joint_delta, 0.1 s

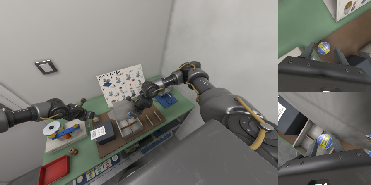R joints 79 40 -105 121 -47 -32 -69, 475 -156 112, 33 33 -88, 72 -69 0, 46. L joints 88 19 -124 86 -30 -10 -68, 623 93 84, 34 -32 -88, -69 -72 0, 66. Torso joints 862. Base. Camera 121 -38 710, 62 -33 -71, -47 -88 0

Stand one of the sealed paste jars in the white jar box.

R488501499491511497484490 L500500500501500499500500
